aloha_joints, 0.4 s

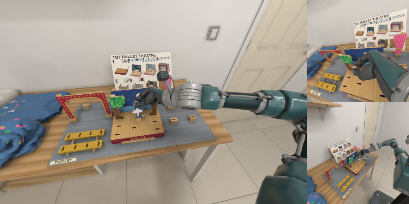R joints 110 70 -106 133 56 -36 113, 493 -69 194, 16 78 -61, 98 -18 2, 1, tips 15 38 124, 24 54 126, 6 55 125, -10 43 56, -22 42 51. Torso joints 549. Base. Head -17 40. Camera 134 -29 501, 74 -22 -64, -29 -96 0
[1.924, 1.226, -1.853, 2.318, 0.969, -0.624, 1.966, 0.01, 0.015, 0.038, 0.124, 0.024, 0.054, 0.126, 0.006, 0.055, 0.125, -0.010, 0.043, 0.056, -0.022, 0.042, 0.051, 0.549, 0.000, 0.000, 0.000, -0.296, 0.692]

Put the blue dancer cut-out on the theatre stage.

[1.795, 1.140, -1.825, 2.335, 0.726, -0.660, 2.171, 0.00, 0.018, 0.052, 0.119, 0.023, 0.046, 0.123, 0.006, 0.049, 0.122, -0.010, 0.044, 0.056, -0.022, 0.042, 0.051, 0.548, 0.000, 0.000, 0.000, -0.294, 0.692]
